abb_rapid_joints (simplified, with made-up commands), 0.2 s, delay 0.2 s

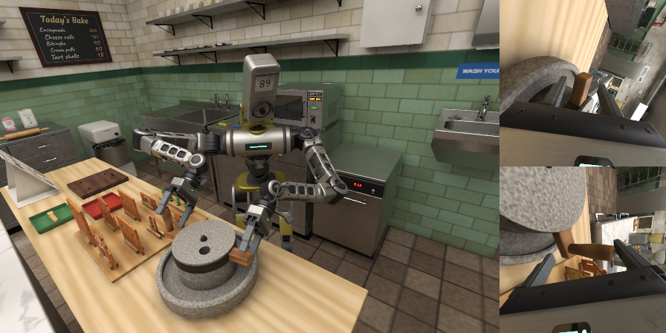R joints 124 57 -122 129 -134 84 11, 494 -288 1018, 75 -36 -55, 50 -24 83, 110. L joints 63 14 -60 92 23 -63 -48, 611 -40 976, 80 -38 -47, 43 -21 88, 58. Torso joints 348. Base. Camera 1125 22 1482, -90 -6 -43, -3 100 -8
T_ROB_R: MoveAbsJ [124.3,56.6,-121.9,128.7,-134.0,83.7,11.3], v10, fine, tool0;
T_ROB_R: g_MoveTo 110.0;
T_ROB_L: MoveAbsJ [63.4,14.4,-60.3,91.8,23.4,-62.8,-47.5], v10, fine, tool0;
T_ROB_L: g_MoveTo 57.9;
Set_torso [348.0];
Set_base [0.0,0.0,0.0];

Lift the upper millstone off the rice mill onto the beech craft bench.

T_ROB_R: MoveAbsJ [121.0,55.9,-124.6,122.8,-138.1,77.9,10.9], v150, fine, tool0;
T_ROB_L: MoveAbsJ [63.6,12.6,-60.8,87.6,23.0,-60.1,-48.2], v100, fine, tool0;
Set_torso [349.1];
Set_base [0.2,0.1,0.0];
